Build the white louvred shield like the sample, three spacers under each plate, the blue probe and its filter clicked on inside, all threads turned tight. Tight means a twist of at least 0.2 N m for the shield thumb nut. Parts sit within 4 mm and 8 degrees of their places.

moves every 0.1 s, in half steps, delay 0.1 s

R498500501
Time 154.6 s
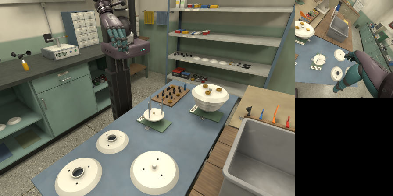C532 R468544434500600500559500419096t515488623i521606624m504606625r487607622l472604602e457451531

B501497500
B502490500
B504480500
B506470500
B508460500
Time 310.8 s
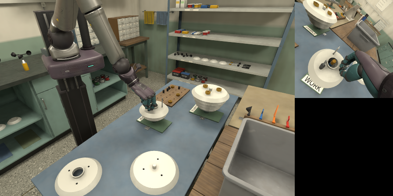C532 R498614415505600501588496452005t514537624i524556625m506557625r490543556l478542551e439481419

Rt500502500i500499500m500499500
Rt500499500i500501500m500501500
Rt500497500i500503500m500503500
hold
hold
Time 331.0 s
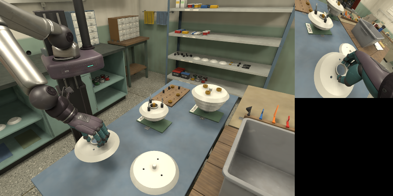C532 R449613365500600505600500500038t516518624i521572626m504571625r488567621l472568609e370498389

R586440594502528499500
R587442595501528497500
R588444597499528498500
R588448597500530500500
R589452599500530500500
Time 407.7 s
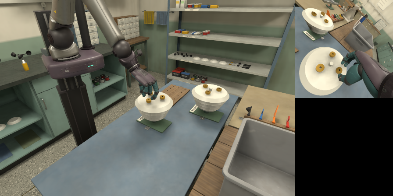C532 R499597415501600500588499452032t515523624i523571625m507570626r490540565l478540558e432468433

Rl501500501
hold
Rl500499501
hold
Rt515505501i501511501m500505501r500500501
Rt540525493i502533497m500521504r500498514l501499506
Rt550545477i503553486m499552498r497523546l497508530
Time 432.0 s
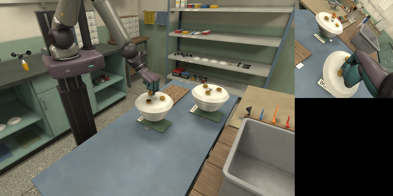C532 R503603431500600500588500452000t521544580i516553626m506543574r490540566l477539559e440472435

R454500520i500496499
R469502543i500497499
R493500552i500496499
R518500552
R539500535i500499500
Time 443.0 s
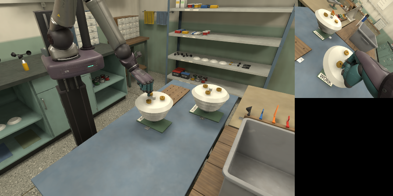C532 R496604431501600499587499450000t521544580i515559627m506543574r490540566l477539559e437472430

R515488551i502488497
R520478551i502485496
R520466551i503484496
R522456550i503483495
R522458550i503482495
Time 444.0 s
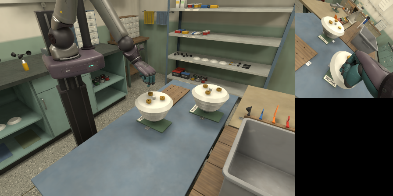C532 R499598440500600500588500452000t521544580i518543623m506543574r490540566l477539559e435467440

hold
Ri500500501
R496498500
Ri500499500
Ri499501501
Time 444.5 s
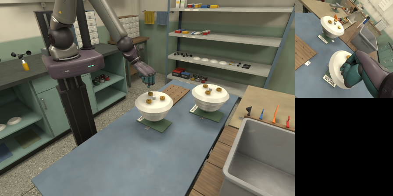C532 R499597439500600500588500452000t521544580i518546624m506543574r490540566l477539559e435467439

Ri499502501
hold
hold
Rt500500502i500504501
Rt499498518i498517504
Rt496481538i497538504l501500500
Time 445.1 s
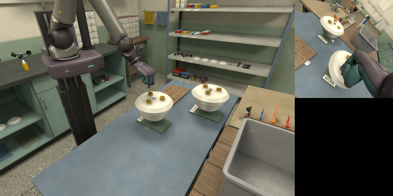C532 R499597439500600500588500452000t521544582i517550625m506543574r490540566l477539559e435467439

Rt495458540i498548499
Rt495449523i500539495
Rl501500500
Rt499482497
hold
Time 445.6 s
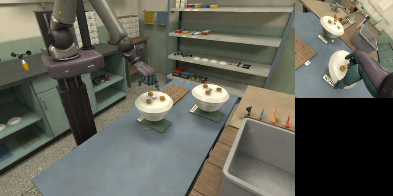C532 R499597439500600500588500452066t515492624i515603625m506543574r490540566l478539559e435467439

Rt500497499
hold
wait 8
R498494497502492499500t500515501i500491501
R498490492503482498500t500517501i500488501
R497486483507464496500t500515501i500489500
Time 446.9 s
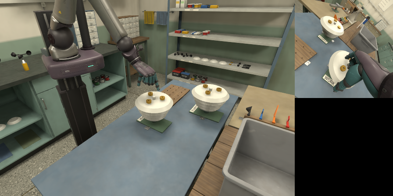C532 R499597439500600500588500453065t515492624i515601625m506543574r490540566l479539559e434467438

R495486475511448496500t500513500i500494499
R495486468516434496500t500514500i500492499
R495488464518424495500t500513500i500489500
R498488460519420496500t500511500i500489500
R499488459519418496500t500503500i500488500
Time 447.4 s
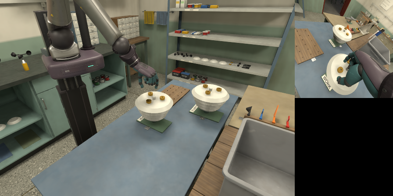C532 R499595434501600509599500488032t515516624i515583625m506543574r490540566l479539559e423470419

R501488458519418501500t500501500i500495500e449586391
R500490461520418502500t500502500i500494500e476586414
R500494461519418505500i500496499r500500499
R500496463518418508500t501507499i501492499m500500498r500500497l500500498
R500498463518418511500t500501500i500498500m500501500r501500500l501500500
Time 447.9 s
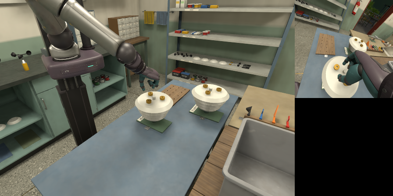C532 R499593426491598520589499546020t515522624i515571625m506543574r490540566l479539559e413487397

R502500467516418512500t500505499i500495499m500501499r500500499l501500500
R502504467513418515500t499498500i499503500m500500501r500500501l500500501
R501508469512418516500m500500501
R500514472507426517500r500500501l500500501
R500518477506436515500
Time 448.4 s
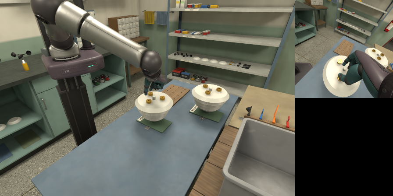C532 R499594418470594519547497588017t515524624i515570625m506543574r490540565l479539559e427505392

R498524485504454511500
R498524492502472508500
R496518498499486503500
hold
hold
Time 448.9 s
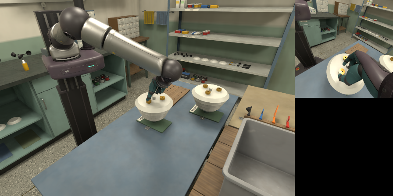C532 R499598415459590511517496598019t515523624i515571625m506544574r490540566l479539560e441516396

R498500501500500500500
R498498501
hold
R496498500
hold
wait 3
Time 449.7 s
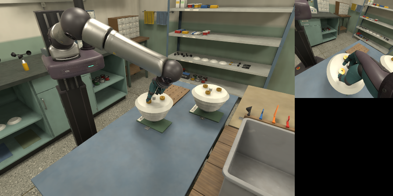C532 R499599415459590510516496599019t515523624i515571625m506544574r490540566l479539560e441517396

hold
R498498501
hold
R499498503
hold
R498498501
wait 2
R497510499
R497522499
R497532499
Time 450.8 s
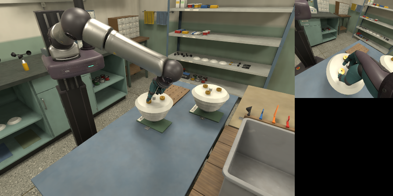C532 R499599415459590510516496599019t515523624i515571625m506544574r490540566l479539560e441517396

R498534501
hold
R497510502
hold
Rt500504500i500496500
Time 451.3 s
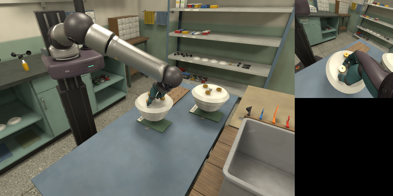C532 R500604415459590510516497599019t515523624i515571625m506544574r490540566l479539560e442520396

hold
R497502502t500504500
Rt499504500i500501500
R497502502
Rt499504500
Rt499504500i500501500
Rt499504500
Rt499504500
Rt498504500
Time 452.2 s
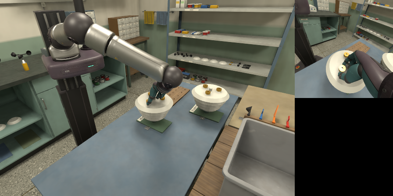C532 R500604414459591510516497599012t517529625i515570625m506544574r490540566l479539560e442520396

Rt498505500
Rt498505498i500496499
Rt500517494i502483496m500500497r500500498l500500498
Rt502531486i504470489r500500497
R496502505502502499500t504539480i506464483m500500497r500500497l501500497
R497500502502514499500m500500497r500500497
R496500500502528499500i507464483m500500497r500500497l501501497
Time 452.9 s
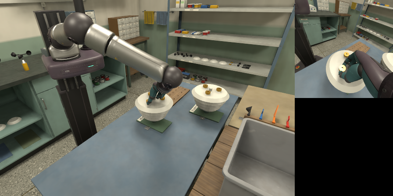C532 R500605414459591510517497599007t517533624i515567624m506544571r490540563l479539557e442520396

R494500501500538500500m500500497r500500497
R492500502500542500500m500500497r500500497l500500498
R492500502500544500500m500500497r500500497l500500498
R494502501502546499500
R494502501502546499500m500500497r500501498l500501498
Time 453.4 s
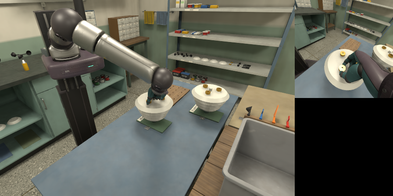C532 R499604414464591521546497589006t514534623i515567625m507544566r490540558l479540553e433516391

R494502501502546499500
R495502503502544499500
R495502503502544499500t508537481m500501499r499501499l500501499
R495502503502546499500
R493502504502546499500
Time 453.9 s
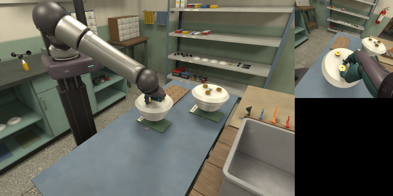C532 R499604414472591531569497572006t513534623i516567625m507544563r490541557l478541551e425512389

R493502504502546499500t510537481r500502499
R493502504502546499500
R494502506502546499500
R494502506502546499500
R494502506502544499500
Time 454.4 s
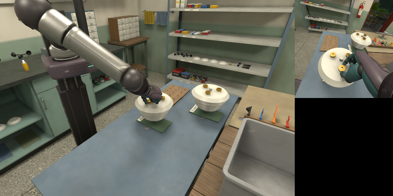C532 R499604414483591538588497546006t512535623i516567625m507545563r490543556l478542551e416506387

R494502506502544499500t512536481
R496502505502546499500
R494502506502546499500
R495502507502546499500
R495502507502546499500
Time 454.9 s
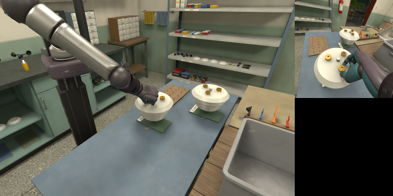C532 R498604413496591542599496516006t513534623i516567625m507545563r490543556l478542551e408502387

R498502508500546500500t512537481
R498502508500546500500
R498502508500546500500
R498502508502546499500t514537480
R498502508502546499500
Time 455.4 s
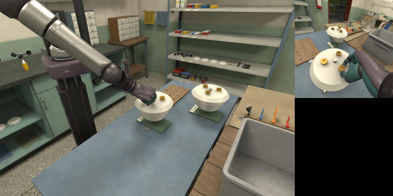C532 R498604414509591541599497484006t513534623i516566625m507545563r490543556l478542551e403498388

R498502508502546499500
R499502510499546498500
R501502509499546498500
R501502509499546498500
R501502509502544499500
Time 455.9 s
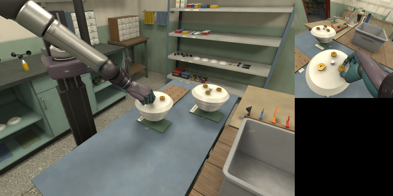C532 R497604414523591535587496451006t513534623i516566625m507545563r490543556l478542551e400499387

R502502508502532499500
Rt506537481
hold
hold
hold
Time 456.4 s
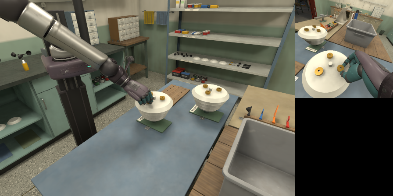C532 R497604413528591532579497439003t511536623i515563624m507545563r490543556l478542551e400500386

Rt507527488i505475489
R507500512t503509497i502491497
R507498512t501499500i500501500
R506498510t501497500i500503500
R503496510t502495500i500504500
R502496508t505489501i500507500m500499505r500498504l500498504
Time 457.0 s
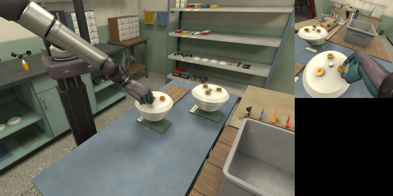C532 R498604414528591532579497439008t508533622i515567624m507545563r490543556l478542551e400499387

R501488506t507488502i500507501m500498507r500499504l500499503
R499478503t505492502i500503501m500498507r500498507l501498506
R497470502t502498501i500498501m500500506r500500504
R497470502t500501500m500501504r500500503l501499504
R498478501t500502500m500501503r500500502
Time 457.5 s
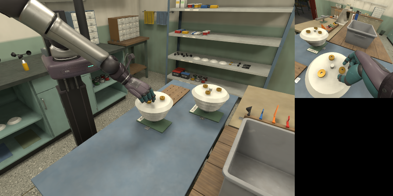C532 R498601415528590532580497439021t515521625i515572625m507543572r490541563l479539557e400495389

R498488501r500499503
Rr500500502l500500501
Rr500500501
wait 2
R498490501
R498482501
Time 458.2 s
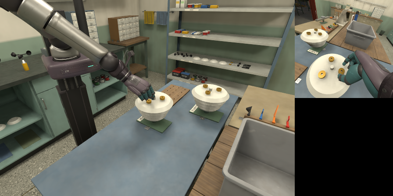C532 R498599415528590532579497439019t515523625i515571626m507543574r490541566l479539559e400494390

R498480501500504500500
R497490502500508500500
R498504501500508500500
R498516501500506500500e503526485
R497516499
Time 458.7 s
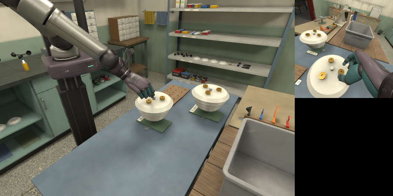C532 R498597415529590531578497437019t515523625i515571626m507543574r490541566l479539559e400491391

hold
hold
hold
hold
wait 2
R499510503
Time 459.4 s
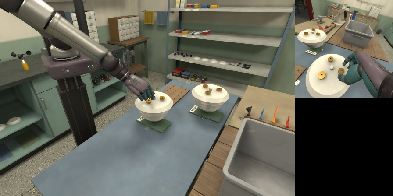C532 R498599415529590531577497436019t515523625i515571626m507543574r490541566l479539559e400494389

R499522503
R499532503
R498534501
R497524502
hold
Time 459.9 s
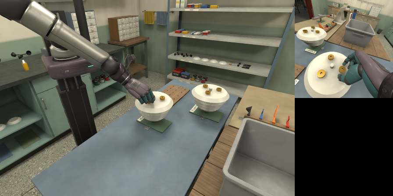C532 R498604415529590531577497436019t515523625i515571626m507543574r490541566l479539559e401499387

hold
Rt499505500i500494500
hold
Ri500494500
Rt498505500i500499500
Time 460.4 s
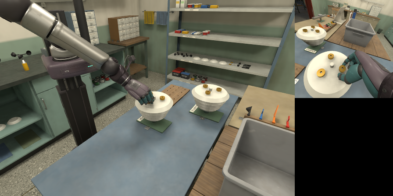C532 R498604415529590531577497436015t517526625i515568626m507543574r490541566l479539559e401500386

Rt498505500i500500499
Rt498506500
Rt498506499
Rt498507499
Rt499508498i501493499
Rt499509497i501492498m500500499r500500499l500500499
Rm500500498r500500498l500501498
Rt499509498i501491498m500500497
